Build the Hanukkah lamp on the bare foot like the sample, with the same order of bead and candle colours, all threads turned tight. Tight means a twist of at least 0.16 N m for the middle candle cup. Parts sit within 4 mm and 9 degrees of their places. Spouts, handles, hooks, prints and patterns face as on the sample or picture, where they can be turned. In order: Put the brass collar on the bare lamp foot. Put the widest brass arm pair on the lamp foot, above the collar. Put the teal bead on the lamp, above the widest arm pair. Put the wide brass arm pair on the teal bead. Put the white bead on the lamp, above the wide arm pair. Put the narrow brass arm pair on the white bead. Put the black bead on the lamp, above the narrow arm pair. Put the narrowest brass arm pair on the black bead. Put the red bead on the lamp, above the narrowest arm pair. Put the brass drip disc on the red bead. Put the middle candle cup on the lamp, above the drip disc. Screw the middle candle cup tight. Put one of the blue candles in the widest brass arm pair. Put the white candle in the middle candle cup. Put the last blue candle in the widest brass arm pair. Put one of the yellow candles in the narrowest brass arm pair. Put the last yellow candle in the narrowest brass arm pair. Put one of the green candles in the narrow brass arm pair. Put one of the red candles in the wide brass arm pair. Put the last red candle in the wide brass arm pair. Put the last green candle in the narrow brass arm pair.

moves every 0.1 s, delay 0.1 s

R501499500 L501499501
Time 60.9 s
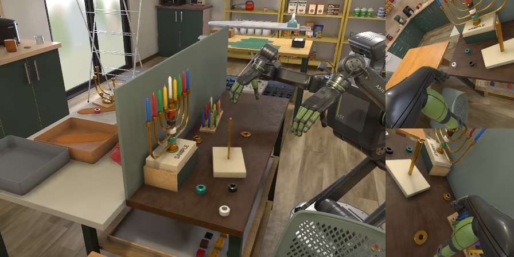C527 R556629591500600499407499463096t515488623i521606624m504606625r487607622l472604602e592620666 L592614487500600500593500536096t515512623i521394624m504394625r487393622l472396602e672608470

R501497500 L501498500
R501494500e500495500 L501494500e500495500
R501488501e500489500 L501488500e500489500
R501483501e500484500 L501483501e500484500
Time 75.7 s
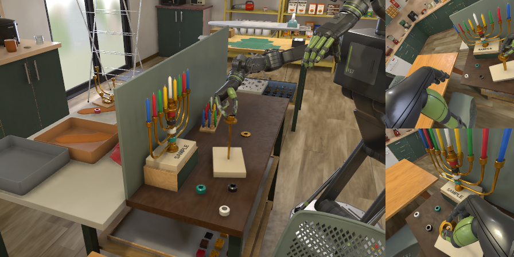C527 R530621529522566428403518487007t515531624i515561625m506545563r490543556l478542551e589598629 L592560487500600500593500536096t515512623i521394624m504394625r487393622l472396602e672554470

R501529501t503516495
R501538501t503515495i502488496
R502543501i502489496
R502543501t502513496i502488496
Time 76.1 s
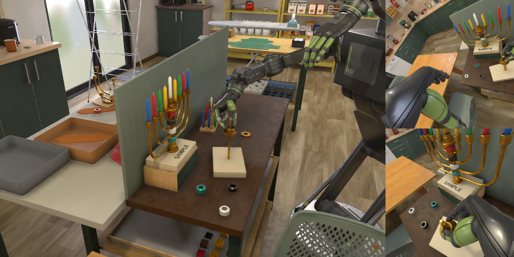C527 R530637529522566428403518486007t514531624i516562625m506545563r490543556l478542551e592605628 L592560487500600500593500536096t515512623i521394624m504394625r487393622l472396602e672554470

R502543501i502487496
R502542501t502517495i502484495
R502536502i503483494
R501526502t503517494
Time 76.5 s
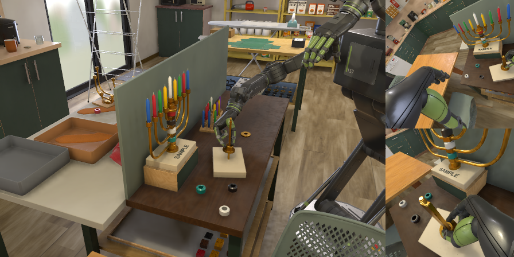C527 R530653529522566428403518487007t514531624i515562625m506545563r490543556l478542551e594610625 L592560487500600500593500536096t515512623i521394624m504394625r487393622l472396602e672554470

R501516502t503515495i503485495
R502509501t503514495i502487495
R502503501t502514496i501488496
Rt502513496i501489496
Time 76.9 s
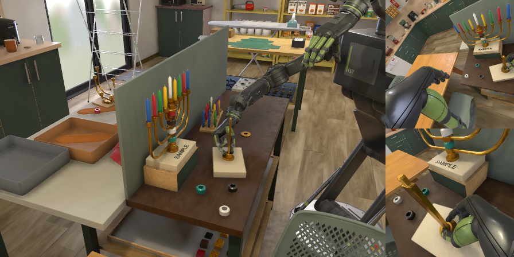C527 R530660529522566428403518487007t515531624i517561625m506545563r490543556l478542551e596614623 L592560487500600500593500536096t515512623i521394624m504394625r487393622l472396602e672554470

Rt502518494i502484494
Rt502519494i502482494
R501498501t502521493i503481493
Ri503481493
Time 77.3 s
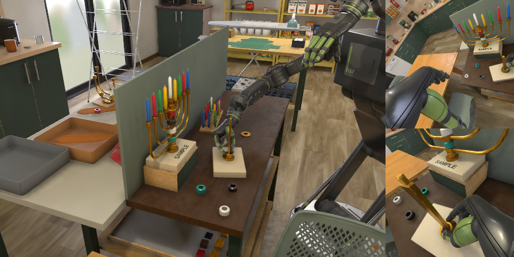C527 R530660529522566428403518487007t515531624i516561625m506545563r490543556l478542551e596613622 L592560487500600500593500536096t515512623i521394624m504394625r487393622l472396602e672554470

hold
hold
R502499501t502518494i502484494
Rt501508498i501493498
Rt500499500i500501500
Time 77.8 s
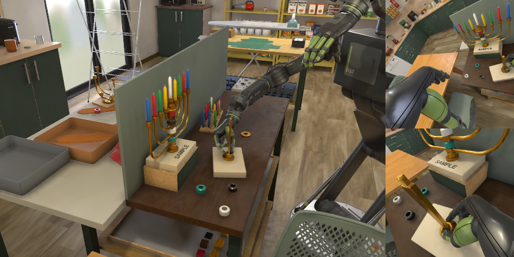C527 R530660529522566428403518487007t515531624i516561625m506545563r490543556l478542551e596613622 L592560487500600500593500536096t515512623i521394624m504394625r487393622l472396602e672554470

Rt500497500i500503500
Rt500495500i500504500
Rt500486500i500513500m500498503r500499502l500499501
Rt499487500i499511500m500498507r500498506l501497503
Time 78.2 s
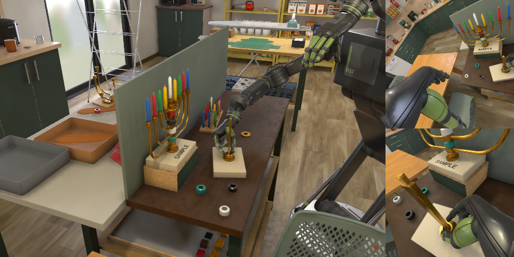C527 R530660529522566429403518487013t515527624i516565625m506545563r490543556l478542551e596613622 L592560487500600500593500536096t515512623i521394624m504394625r487393622l472396602e672554470

Rt500493500i499507500m500498507l500498505
Rt500499500m500500506l500499503
Rm500501504r500500502l500500502
R501497502t500501500m500501503r500500502l501500502
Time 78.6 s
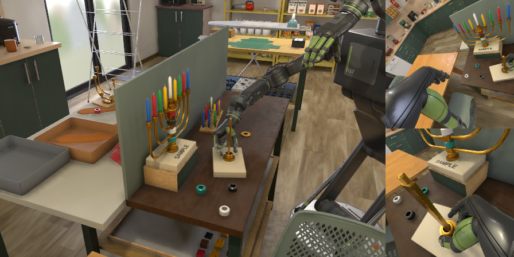C527 R530660529522566428403518487026t515518624i515575625m506543572r490541562l478539556e596614622 L592560487500600500593500536096t515512623i521394624m504394625r487393622l472396602e672554470

R501490503r500500502
R502480505501499501500r500500502l500500502
R503469508502494503500r500500502l500500502
R505462513504488506500
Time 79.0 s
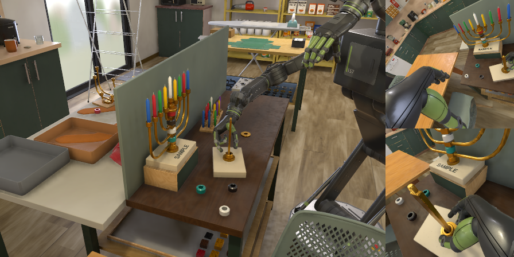C527 R530655530523567429403517485026t515518624i515575625m506544574r490541565l478539558e595612625 L592560487500600500593500536096t515512623i521394624m504394625r487393622l472396602e672554470

R510462520505485507500
R515468527506485508500
R520474532506485508500
R524479534506484507500
